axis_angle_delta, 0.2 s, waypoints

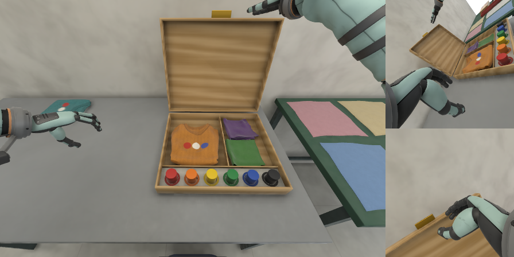R 736 -183 445, 57 76 -30, 79 -61 -5, 30, tips 13 18 105, 18 61 106, 3 61 105. L 447 298 202, 19 -17 -97, -72 65 -26, 53, tips 13 -6 104, 18 -72 105, 3 -72 105. Base. Head 0 35. Camera 182 1 509, 69 0 -72, 0 -100 0

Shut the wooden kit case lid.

right position: 3.3 0.2 0.1; rotation: -0.91 -0.40 -0.06 1.6; gripper: 3.1; thumb: 0.0 0.0 0.0; index: 0.0 0.0 0.0; middle: 0.0 0.0 0.0
left position: 0.1 0.1 0.0; rotation: 0.17 0.19 0.97 0.5; gripper: 5.3; thumb: -0.1 0.0 0.0; index: 0.0 -0.1 0.0; middle: 0.0 0.0 0.0
base: 0.0 0.0 0.0
head: 0.1 0.0
